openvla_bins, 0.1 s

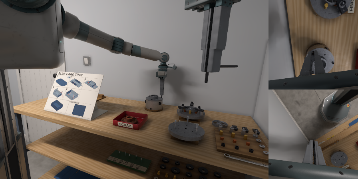R 156 -48 315, -1 98 21, -42 -20 89, 4. L 203 28 1140, -1 98 22, -32 20 -93, 9. Base. Camera 390, 1 -98 -21

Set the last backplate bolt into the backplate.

128 128 128 128 128 128 0 128 131 129 128 125 128 1 128 128 128
